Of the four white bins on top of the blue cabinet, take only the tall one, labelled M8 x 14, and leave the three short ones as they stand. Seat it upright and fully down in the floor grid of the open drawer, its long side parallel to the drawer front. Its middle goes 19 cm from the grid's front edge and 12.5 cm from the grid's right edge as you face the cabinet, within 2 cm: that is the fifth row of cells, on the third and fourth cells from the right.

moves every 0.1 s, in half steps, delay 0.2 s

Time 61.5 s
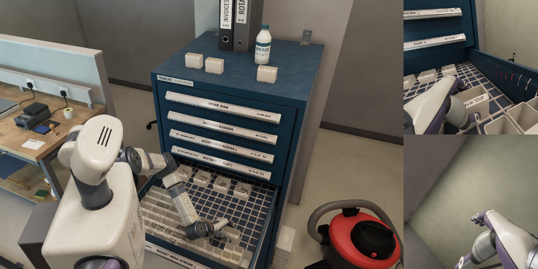C537 R491568281565506576575475438096t515488623i521606624m504606625r487607622l472604602e441651236 L534804457555583492453523414036t516481624i520429625m505431625r488433621l472410609e457722492

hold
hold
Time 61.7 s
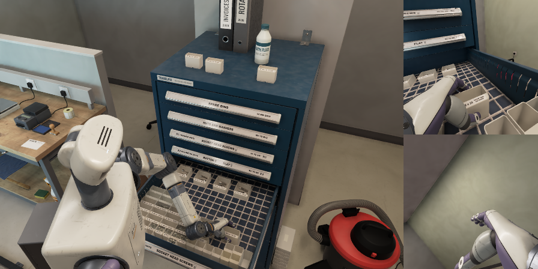C537 R491568281565506576575475438096t515488623i521606624m504606625r487607622l472604602e441651236 L534804457555583492453523414036t516481624i520429625m505431625r488433621l472410609e457722492

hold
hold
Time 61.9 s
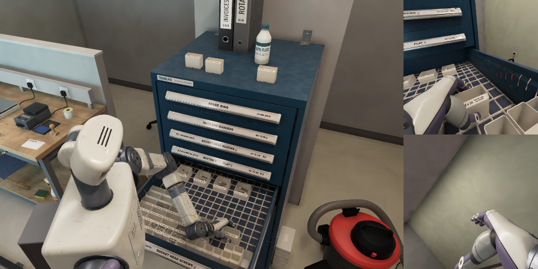C537 R491568281565506576575475438096t515488623i521606624m504606625r487607622l472604602e441651236 L534804457555583492453523414036t516481624i520429625m505431625r488433621l472410609e457722492

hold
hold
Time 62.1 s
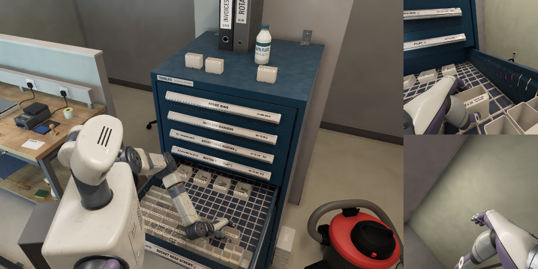C537 R491568281565506576575475438096t515488623i521606624m504606625r487607622l472604602e441651236 L534804457555583492453523414036t516481624i520429625m505431625r488433621l472410609e457722492

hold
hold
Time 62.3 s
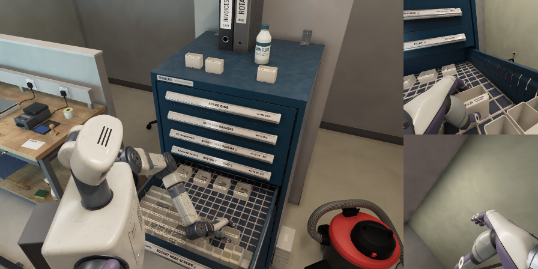C537 R491568281565506576575475438096t515488623i521606624m504606625r487607622l472604602e441651236 L534804457555583492453523414036t516481624i520429625m505431625r488433621l472410609e457722492

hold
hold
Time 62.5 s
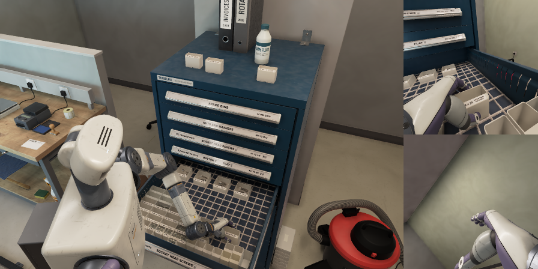C537 R491568281565506576575475438096t515488623i521606624m504606625r487607622l472604602e441651236 L534804457555583492453523414036t516481624i520429625m505431625r488433621l472410609e457722492

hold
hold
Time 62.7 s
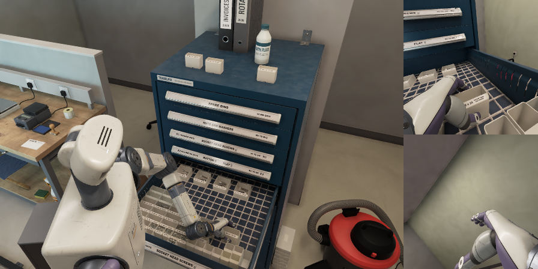C537 R491568281565506576575475438096t515488623i521606624m504606625r487607622l472604602e441651236 L534804457555583492453523414036t516481624i520429625m505431625r488433621l472410609e457722492

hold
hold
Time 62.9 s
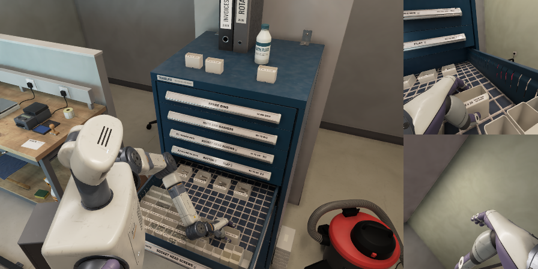C537 R491568281565506576575475438096t515488623i521606624m504606625r487607622l472604602e441651236 L534804457555583492453523414036t516481624i520429625m505431625r488433621l472410609e457722492

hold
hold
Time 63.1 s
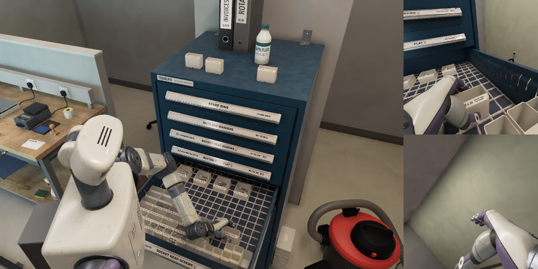C537 R491568281565506576575475438096t515488623i521606624m504606625r487607622l472604602e441651236 L534804457555583492453523414036t516481624i520429625m505431625r488433621l472410609e457722492

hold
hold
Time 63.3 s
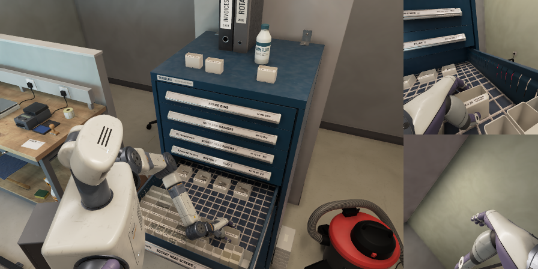C537 R491568281565506576575475438096t515488623i521606624m504606625r487607622l472604602e441651236 L534804457555583492453523414036t516481624i520429625m505431625r488433621l472410609e457722492

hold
Lt497481496i501510498
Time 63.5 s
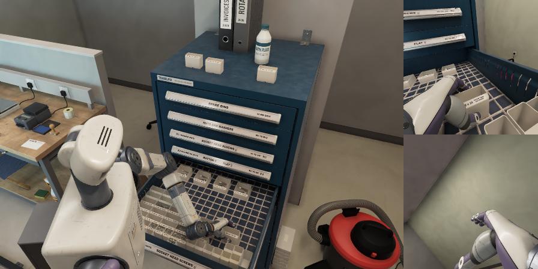C537 R491568281565506576575475438096t515488623i521606624m504606625r487607622l472604602e441651236 L534804457555583492453523414036t516481624i520429625m505431625r488433621l472410609e457722492

hold
hold
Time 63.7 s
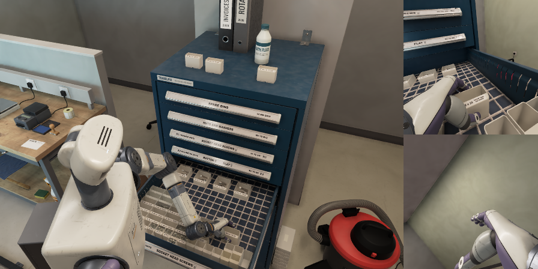C537 R491568281565506576575475438096t515488623i521606624m504606625r487607622l472604602e441651236 L534804457555583492453523414036t516481624i520429625m505431625r488433621l472410609e457722492

hold
hold
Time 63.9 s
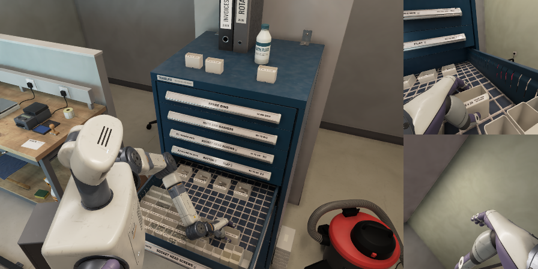C537 R491568281565506576575475438096t515488623i521606624m504606625r487607622l472604602e441651236 L534804457555583492453522414037t515481624i521429625m505431625r488433621l472410609e457722492

hold
hold
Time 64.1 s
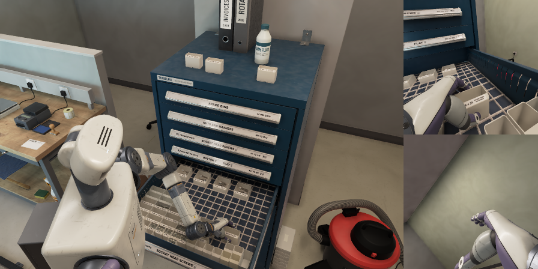C537 R491568281565506576575475438096t515488623i521606624m504606625r487607622l472604602e441651236 L534804457555583492453522414037t515481624i522429625m505431625r488433621l472410609e457722492

hold
hold
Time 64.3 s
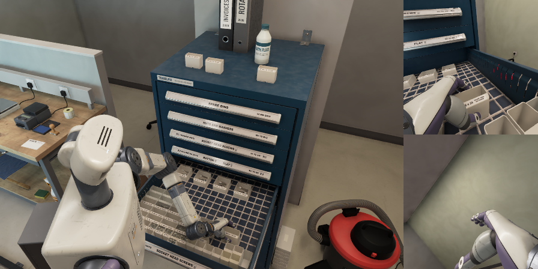C537 R491568281565506576575475438096t515488623i521606624m504606625r487607622l472604602e441651236 L534804457555583492454522414037t515481624i522429625m505431625r488433621l472410609e457722492

hold
L501500503498502499500
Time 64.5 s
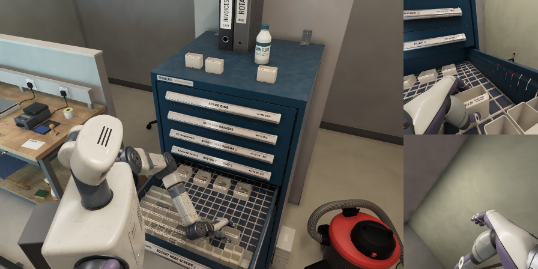C537 R491568281565506576575475438096t515488623i521606624m504606625r487607622l472604602e441651236 L534804457555583492454522414037t515481624i522429625m505431625r488433621l472410609e457722492

L501500503496502502500
L501498503495500501500
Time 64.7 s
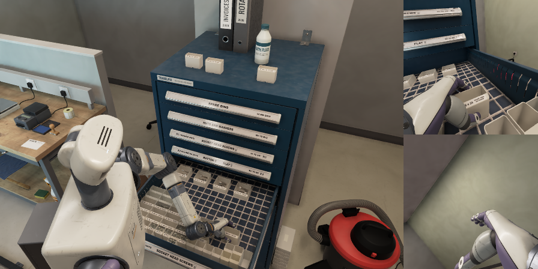C537 R491568281565506576575475438096t515488623i521606624m504606625r487607622l472604602e441651236 L534804457555583492453522414036t515481624i522429625m505431625r488433621l472410609e457722492

L501498503495500501500e506490506
hold
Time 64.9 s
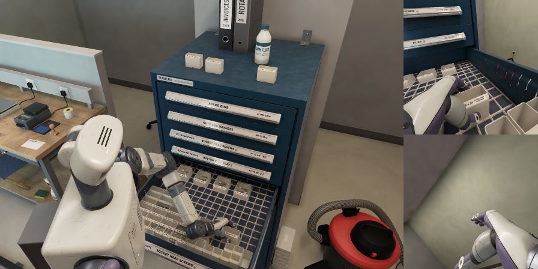C537 R491568281565506576575475438096t515488623i521606624m504606625r487607622l472604602e441651236 L534804457554584490453520414036t515481624i522429625m505431625r488433621l472410609e457721492

L502500501
hold
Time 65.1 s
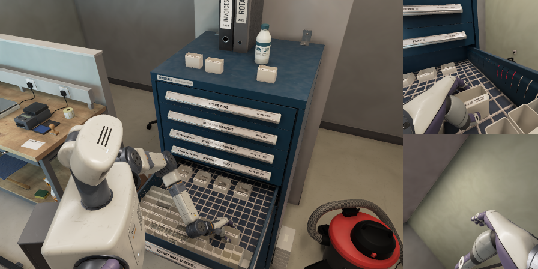C537 R491568281565506576575475438096t515488623i521606624m504606625r487607622l472604602e442651236 L534804457554584489453519414036t515481624i522429625m505431625r488433621l472410609e457720493

hold
hold
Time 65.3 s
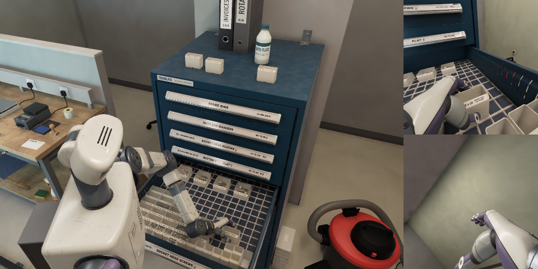C537 R491568281565506576575475438096t515488623i521606624m504606625r487607622l472604602e442651236 L534804457554584489453518414036t515481624i522429625m505431625r488433621l472410609e457720493

hold
Lt499481497i499509498
